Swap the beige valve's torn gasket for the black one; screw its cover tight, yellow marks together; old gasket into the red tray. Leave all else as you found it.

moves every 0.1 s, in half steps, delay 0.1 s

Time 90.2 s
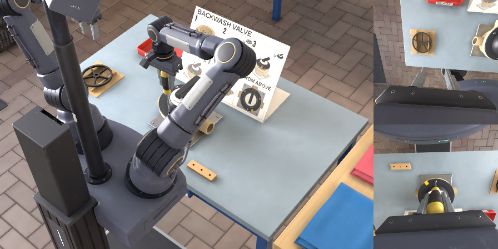C547 R468826598500600500420500559029e521752543 L399812652500600500577500436047e363728587

R501502498502470501500
hold
hold
R498494499501500498500
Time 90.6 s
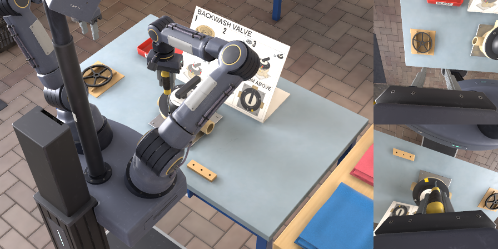C547 R468826598499600500405499531029e524756544 L399812652500600500577500436047e363728587

R498488499501508498500
R501488498501550498500
R502494497500594500500
R501496496500618500500e472462480
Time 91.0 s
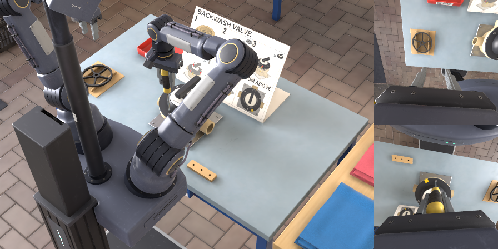C547 R468825598500600500415500553029e522754544 L399812652500600500577500436047e363728587

R501496496500622500500
R501498496501624498500
R501498496501622498500
R501498496500622500500e471472486
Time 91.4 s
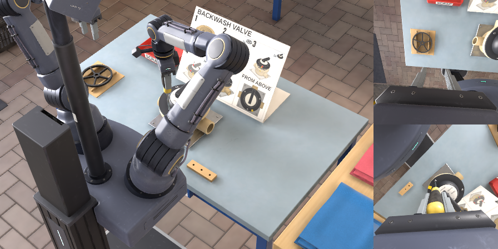C547 R468825598501600501488500599029e516746539 L399812652500600500577500436047e363728587

R501498496500622500500
R501498496500622500500
R499498494500620500500
R499498494500620500500
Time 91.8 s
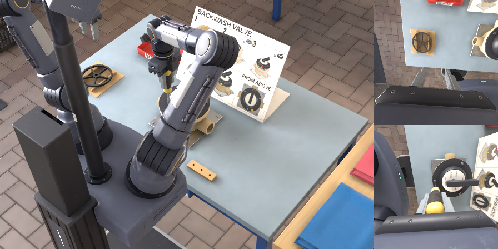C547 R468825598501600500561500579029e509739536 L399812652500600500577500436047e363728587

R498498496500620500500e475482494
R497498498500622500500
R497498498500624500500
R497498498501624498500
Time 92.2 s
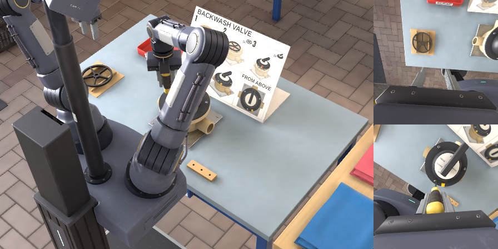C547 R468825597500600499600500491029e502735535 L399812652500600500577500436047e363728587

R497498498501622498500
R497498498500620500500
R498498499502622501500e479490495
R500498500502622501500
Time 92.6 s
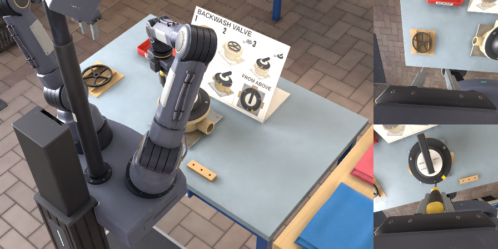C547 R467825597500600499555499416029e495732534 L399812652500600500577500436047e363728587

R500498500500622500500
R498498499500620500500
R498498499500614500500
R500498497500574500500
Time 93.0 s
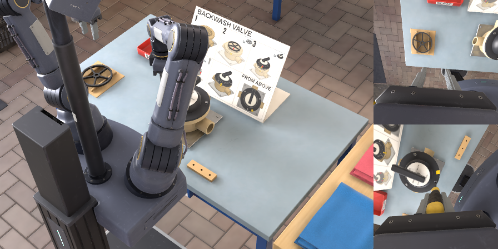C547 R467825598499600499481499402029e490730533 L399812652500600500577500436047e363728587

R501498498
R501500498501504498500
hold
hold
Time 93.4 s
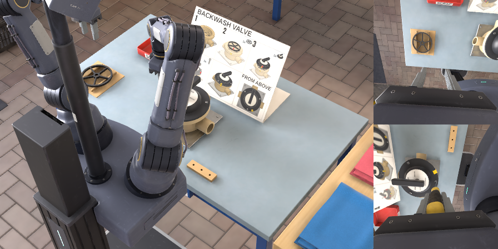C547 R467825598500600500450500414029e488729532 L399812652500600500577500436047e363728587

R498500496
R499504494
R499508494
R501510496500492500500
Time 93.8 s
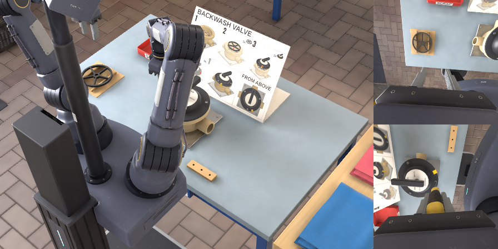C547 R467826598500600500450500413029e488729533 L399812652500600500577500436047e363728587

R500506497500450500500
R499502494500404500500
R502502494500382500500e533514506
R502502494500380500500
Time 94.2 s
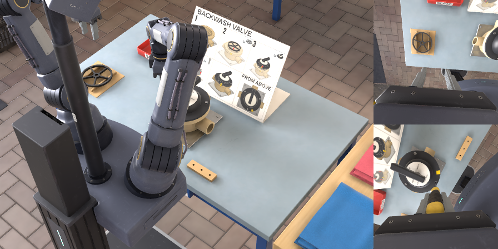C547 R467826598500600500494500400029e490730533 L399812652500600500577500436047e363728587

R502502494498378499500
R502502494498378499500
R504502495498374499500
R504502495500378500500
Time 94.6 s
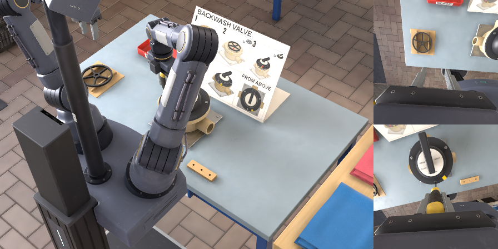C547 R467826597500600500573500432029e496732534 L399812652500600500577500436047e363728587

R505502496500376500500e536520509
R505502496498376499500
R504502498500376497500
R504502498501374498500
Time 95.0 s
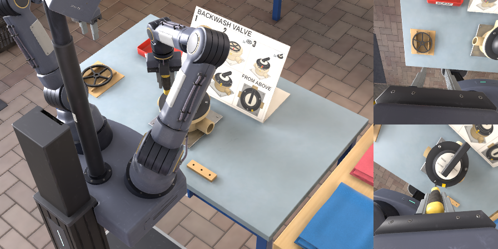C547 R467826597500600500599500514029e503736535 L399812652500600500577500436047e363728587

R504502498501376498500
R504502498501378498500e536528511
R503502500501376498500
R503502500501376498500
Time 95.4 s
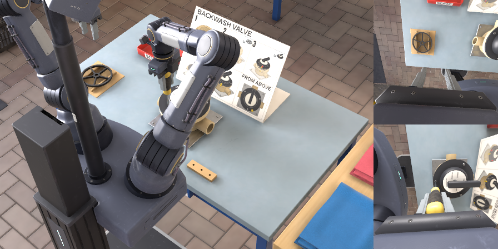C547 R468826597500600500560500580029e510740537 L399812652500600500577500436047e363728587

R502502501501376498500
R502502501501376498500e536536519
R500502500500376500500
R500502500502374501500
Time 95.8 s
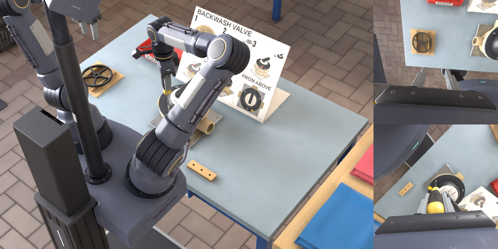C547 R468826598500600500464500593029e517747540 L399812652500600500577500436047e363728587

R498502499502378501500
R498502499502384501500e529542518
R498502499500424500500
hold
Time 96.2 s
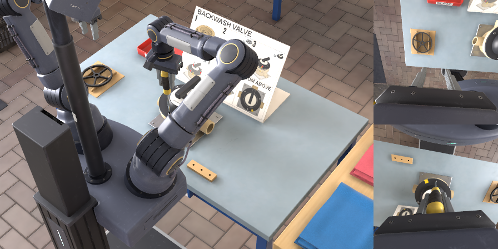C547 R467826598500600500407500537029e523755544 L399812652500600500577500436047e363728587

R500502497502494501500
hold
hold
R500494497
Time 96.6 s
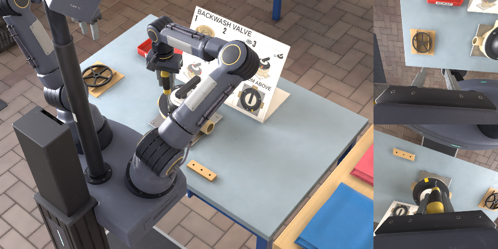C547 R467826598500600500405500531029e524756544 L399812652500600500577500436047e363728587

R500486497500508500500
R500486497500550500500
R501494498500594500500
R502498497500616500500e474466481
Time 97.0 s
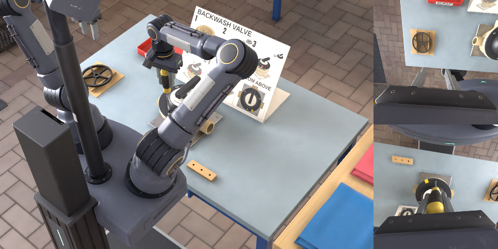C547 R467825598499600500415499553029e522754543 L399812652500600500577500436047e363728587

R502498497500622500500
R501498496501624498500
R501496496501622498500
R501498496500622500500e471470486
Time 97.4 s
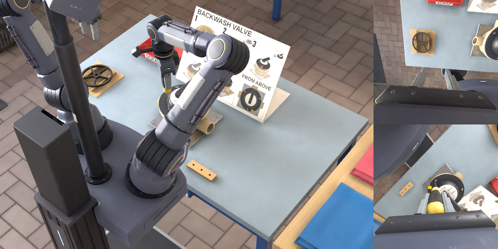C547 R468825598500600501476500597029e516746539 L399812652500600500577500436047e363728587

R501498496500624500500
R499498494500620500500
R497498493500622500500
R498498496500620500500e474480491
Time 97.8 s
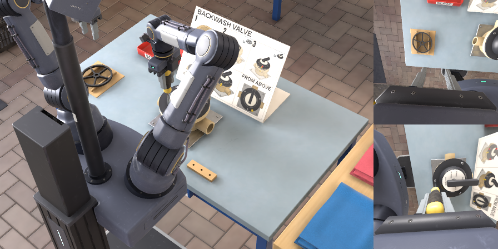C547 R468824597501600500569499572029e509739536 L399812652500600500577500436047e363728587

R498498496500622500500
R498498496500622500500
R498498496500624500500
R497498498500620500500
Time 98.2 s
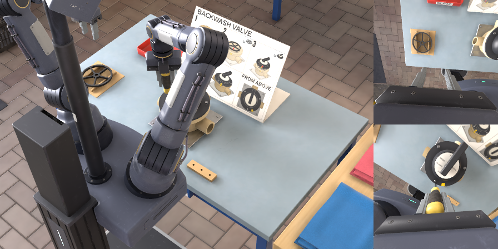C547 R467825597501600499600499490029e502735534 L399812652500600500577500436047e363728587

R498498499500622500500
R498498499501622498500e476488495
R498498499501624498500
R498498499500624500500
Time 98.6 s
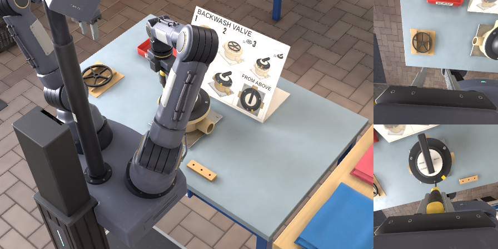C547 R467824597500600499556499417029e496732533 L399812652500600500577500436047e363728587

R497498500502624501500
R499498502500624500500
R500500500500616500500
R501500498501572498500
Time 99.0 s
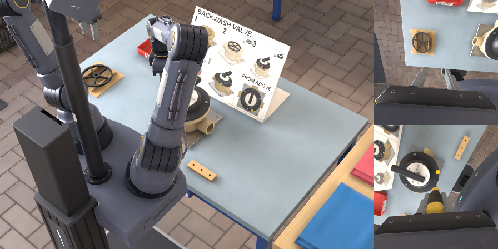C547 R467824598499600499469499405029e490730533 L399812652500600500577500436047e363728587

R500498497501526498500
hold
hold
R500502497
